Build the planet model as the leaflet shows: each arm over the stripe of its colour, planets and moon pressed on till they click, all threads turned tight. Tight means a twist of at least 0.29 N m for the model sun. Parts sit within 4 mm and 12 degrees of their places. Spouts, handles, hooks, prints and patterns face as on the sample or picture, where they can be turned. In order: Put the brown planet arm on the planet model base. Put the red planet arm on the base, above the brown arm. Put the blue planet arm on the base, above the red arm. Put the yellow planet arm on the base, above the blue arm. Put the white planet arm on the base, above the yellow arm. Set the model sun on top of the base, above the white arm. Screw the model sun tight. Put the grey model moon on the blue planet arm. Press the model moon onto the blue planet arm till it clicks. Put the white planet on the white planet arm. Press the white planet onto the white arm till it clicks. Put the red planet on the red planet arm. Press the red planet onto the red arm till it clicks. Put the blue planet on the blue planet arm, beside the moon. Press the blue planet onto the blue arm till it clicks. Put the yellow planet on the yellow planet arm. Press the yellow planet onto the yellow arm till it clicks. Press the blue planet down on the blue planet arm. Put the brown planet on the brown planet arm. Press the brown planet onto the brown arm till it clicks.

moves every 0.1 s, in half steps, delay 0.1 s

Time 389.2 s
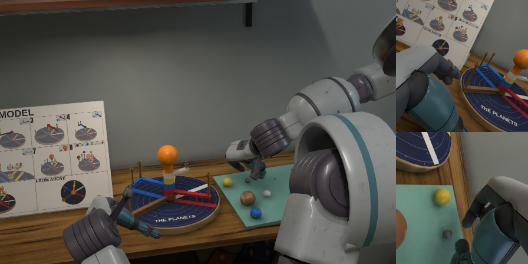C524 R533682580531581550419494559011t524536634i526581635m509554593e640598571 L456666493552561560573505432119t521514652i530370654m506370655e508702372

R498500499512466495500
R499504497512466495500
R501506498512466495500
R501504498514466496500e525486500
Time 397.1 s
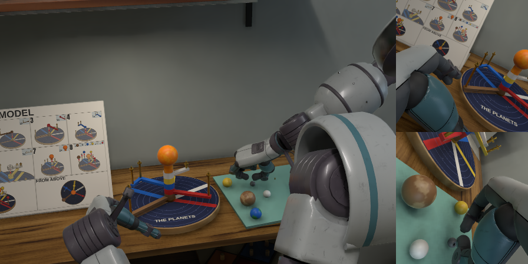C524 R533684573502588547402493517000t525542633i527570634m508550580e655580570 L456666493552561560573505432119t521514652i530370654m506370655e508702372

R501512494474528506500
R501514498475528509500
R502514501476524510500
R503518499485514506500
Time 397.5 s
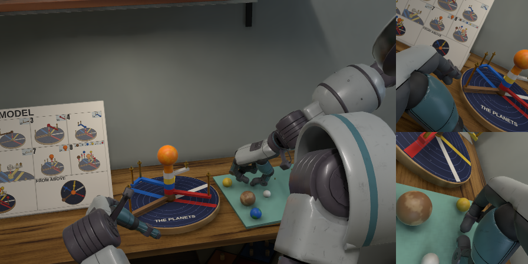C524 R533687571505596529408493538000t525542633i527570634m508550580e656585570 L456666493552561560573505432119t521514652i530370654m506370655e508702372

R500516500
hold
R498504499
hold
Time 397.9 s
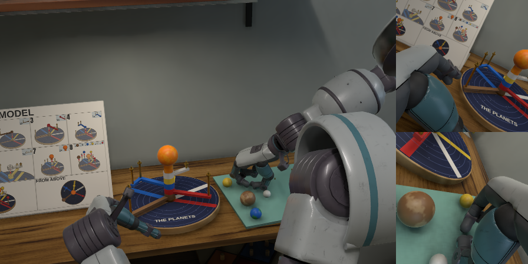C524 R534690570504597524409494542000t525542633i527570634m508550580e657589571 L456666493552561560573505432119t521514652i530370654m506370655e508702372

hold
R504500505
R505500507e503492499
R507500508
R508500507
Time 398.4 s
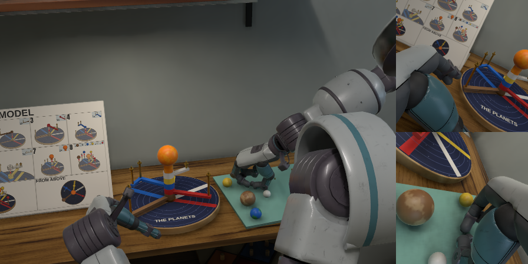C524 R534690571504597525409494542000t525542633i527570634m508550580e657589571 L456666493552561560573505432119t521514652i530370654m506370655e508702372

R511500506500502500500
R511500504
R511500504
R511500506
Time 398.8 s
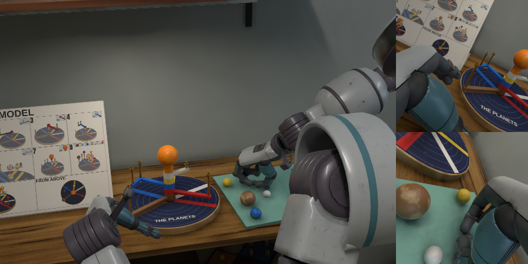C524 R536690572505597525410493543000t525542633i527570634m508550580e659588571 L456666493552561560573505432119t521514652i530370654m506370655e508702372

R509500505
R509500505
R508500507
R507500508
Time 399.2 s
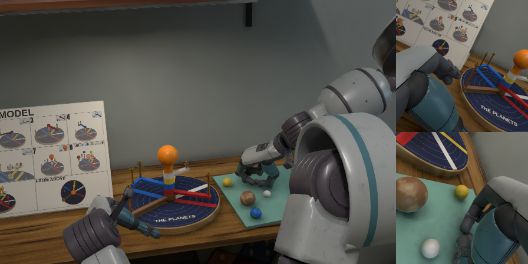C524 R538690573505597525410493542000t525542633i527570634m508550580e662588571 L456666493552561560573505432119t521514652i530370654m506370655e508702372

R506500510
R503500511
R499500511
R499502511
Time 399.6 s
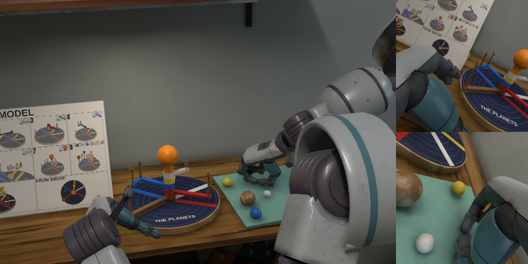C524 R539690575505597525410493542000t525542633i527570634m508550580e663588571 L456666493552561560573505432119t521514652i530370654m506370655e508702372

hold
hold
hold
R499498506e498490499
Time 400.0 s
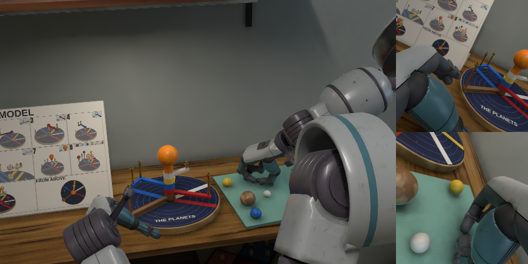C524 R539690577505597525410494542000t525542633i527570634m508550580e663588571 L456666493552561560573505432119t521514652i530370654m506370655e508702372

R496500511
R496500516
R497502519
R495498525
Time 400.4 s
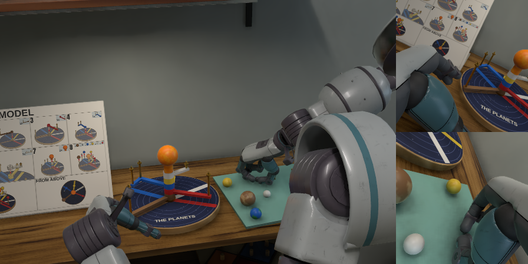C524 R539690579505597525410494542000t525542633i527570634m508550580e663588571 L456666493552561560573505432119t521514652i530370654m506370655e508702372

R494498524
R495500522
R495500522
R495500522e496496500
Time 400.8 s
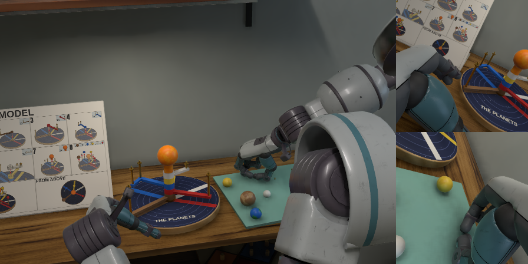C524 R537690584505597525410494543000t525542633i527570634m508550580e662588571 L456666493552561560573505432119t521514652i530370654m506370655e508702372

R495500525e494492499
R495500525
R496500520
R495498522
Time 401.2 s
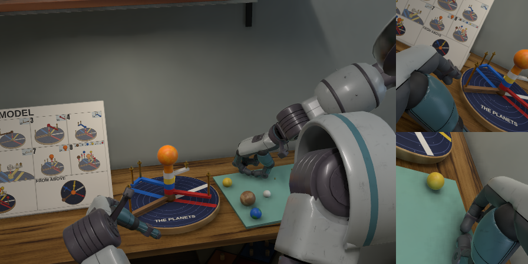C524 R537690589505597524410494542000t525542633i527570634m508550580e661587571 L456666493552561560573505432119t521514652i530370654m506370655e508702372

R494500519
R497500514
R497500510
R498500508
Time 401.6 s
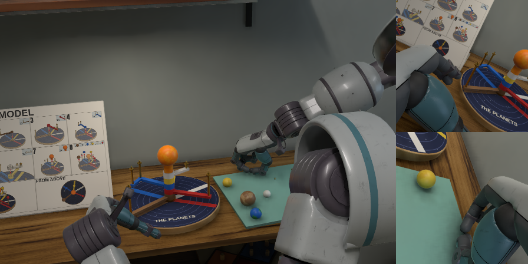C524 R536690593505597525410494543000t525542633i527570634m508550580e660587571 L456666493552561560573505432119t521514652i530370654m506370655e508702372

R498500508
hold
hold
hold
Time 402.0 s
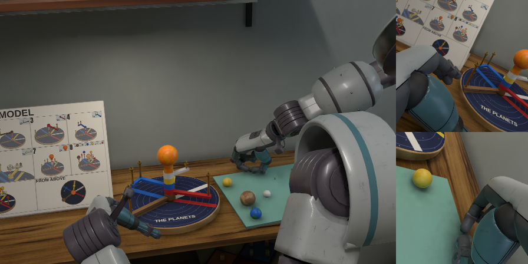C524 R535690594505597525410494542000t525542633i527570634m508550580e660587571 L456666493552561560573505432119t521514652i530370654m506370655e508702372

R499494497
R498488495
R498490495
Re496488498
hold
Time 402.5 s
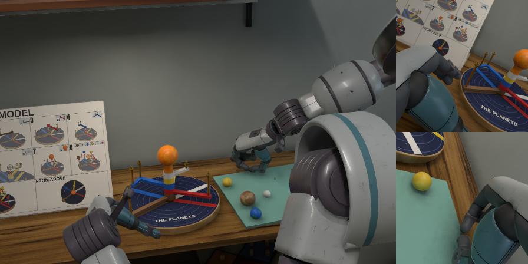C524 R535688594505597525410493543000t525542633i527570634m508550580e660586571 L456666493552561560573505432119t521514652i530370654m506370655e508702372

hold
R500496500498502499500i499504501m501504513
R500490500496506500500t500496501i499508501
R501488503491516500500t500494501i499509501m500504509
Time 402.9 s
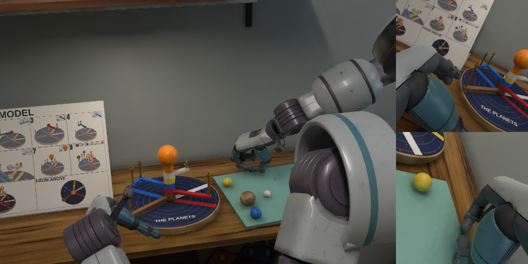C524 R535688593505597524410494543000t525542633i527571635m508550581e659584570 L456666493552561560573505432119t521514652i530370654m506370655e508702372

R503494504484526500500m500501502
R503496504481530501500i500502500m500501501
R502498505481530501500
R502500505481530501500e488502500
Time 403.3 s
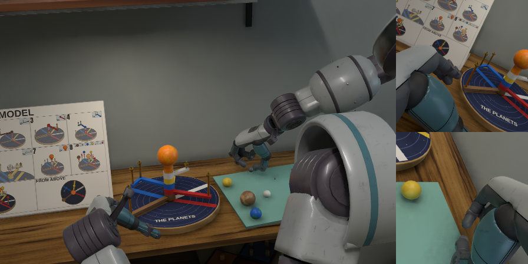C524 R535686594507599513418498558010t525537634i526580636m509554593e658584570 L456666493552561560573505432119t521514652i530370654m506370655e508702372

R503500506480530503500
R502500505479530505500
R503502506481530506500
R503504506481532506500e503512504
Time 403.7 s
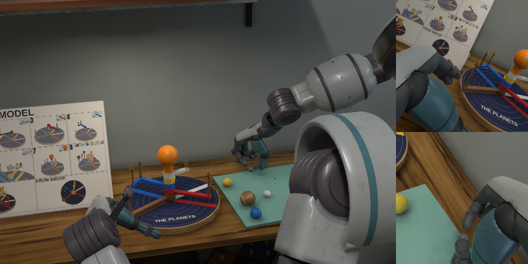C524 R536686594506600496433507574010t525537634i526580636m509555593e657586571 L456666493552561560573505432119t521514652i530370654m506370655e508702372

R504504505481530506500
R504504505482530508500
R504504505482530508500e508514502
R504504505481530510500
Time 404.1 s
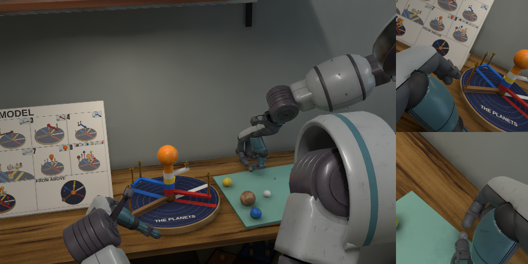C524 R536687594499598482451515586010t525537634i526580636m509555593e659589571 L456666493552561560573505432119t521514652i530370654m506370655e508702372

R503504504483528511500
R503506504484528512500
R503508504483530514500e518516501
R504508502483528514500e518518501
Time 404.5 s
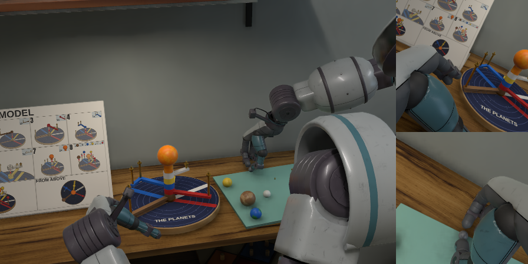C524 R536687595488595472467523591010t525537634i526580636m509555593e662594572 L456666493552561560573505432119t521514652i530370654m506370655e508702372

R502508501486526513500
R500508500491516509500
R500506500
hold
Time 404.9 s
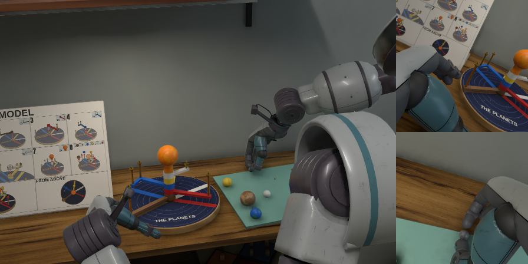C524 R536689595472589465484532593010t525537634i526580636m509555593e665597572 L456666493552561560573505432119t521514652i530370654m506370655e508702372

R500502500
hold
hold
R500504500
R500506500
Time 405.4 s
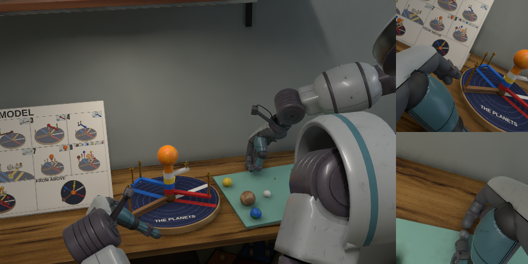C524 R536690595472589465484532593010t525537634i526580636m509555593e665598572 L456666493552561560573505432119t521514652i530370654m506370655e508702372

R500508500
R499506502
R500504500
hold
Ri499501500
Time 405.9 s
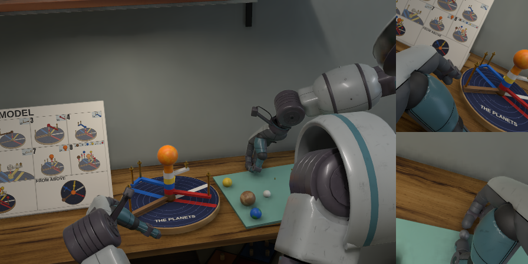C524 R536691595472589465484531594010t525537634i526579635m509555593e665599572 L456666493552561560573505432119t521514652i530370654m506370655e508702372

hold
R500504500500500500500
R500506500506500501500
R500506500511500504500
hold
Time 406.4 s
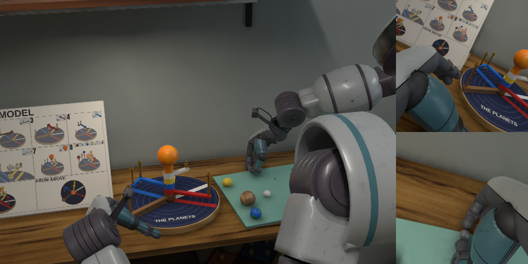C524 R536691595471590467483529594010t524536634i526579635m509555593e665599572 L456666493552561560573505432119t521514652i530370654m506370655e508702372

R501504498i500502501
R500504500500500500500
Ri499502501
hold
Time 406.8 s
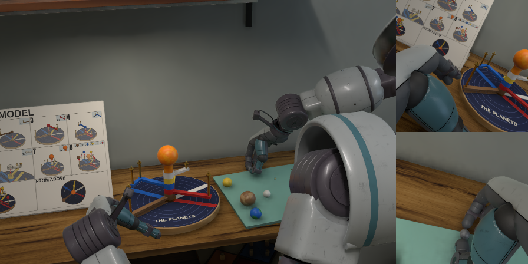C524 R536691595470591471483525595011t525536634i526580635m509555593e666599572 L456666493552561560573505432119t521514652i530370654m506370655e508702372

Rt500502500i500499501
Rt500505500i501495500
hold
Ri500494500
Ri500495500
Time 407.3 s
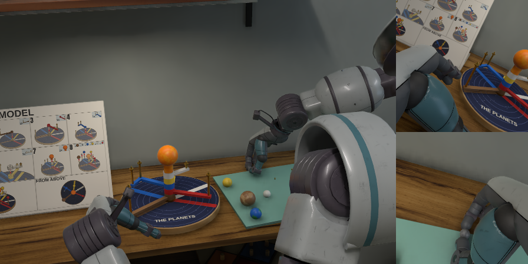C524 R536691595470591471483525595005t525540633i527575635m509555593e666599572 L456666493552561560573505432119t521514652i530370654m506370655e508702372

Rt499498500i500499500
Rt499500499i500499498m500500498
Rt500502499i501498498m500499496
hold
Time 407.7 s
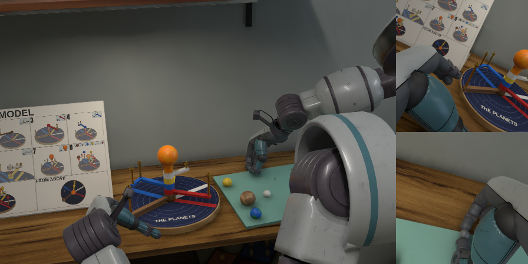C524 R536691595470591470483526595005t525539633i527573635m509555592e666599572 L456666493552561560573505432119t521514652i530370654m506370655e508702372

Rt500504499i500497499m500500496
Rm500500496
Rm500500496
Rm500500496
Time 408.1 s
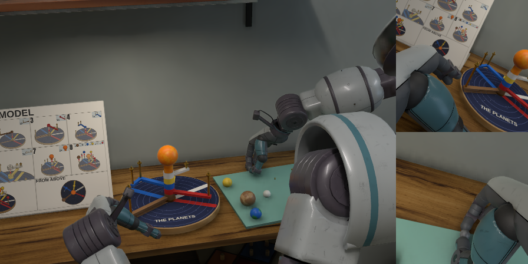C524 R536692595470591470483526595004t525540633i527573635m509554587e666599572 L456666493552561560573505432119t521514652i530370654m506370655e508702372

Rm500500496
Rm500500497
Rm500501497
hold
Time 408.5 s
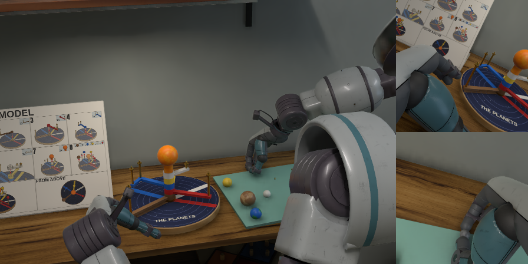C524 R536692595470591470483526595004t525540633i527573635m509554582e666599572 L456666493552561560573505432119t521514652i530370654m506370655e508702372

hold
R502500501
R502498501
R500492500i500498500e498486499
R498488499t500502500m500500502e498486499
